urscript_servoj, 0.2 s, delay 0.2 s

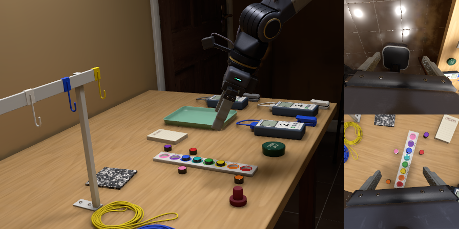R joints -12 30 -50 92 -12 35 40, 486 -504 132, 20 -37 -91, -88 -47 0, 110. L joints -43 44 -8 62 -11 87 38, 478 -57 264, 0 0 -100, 0 -100 0, 110. Torso joints 470. Camera 1248 -29 429, -74 -60 -31, -61 79 -7
servoj([-0.2026, 0.5266, -0.8730, 1.6024, -0.2058, 0.6184, 0.6936]) # right
rq_move(0) # right
servoj([-0.7438, 0.7621, -0.1320, 1.0786, -0.1890, 1.5188, 0.6689]) # left
rq_move(0) # left
set_torso([0.470])

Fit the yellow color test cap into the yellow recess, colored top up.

halt
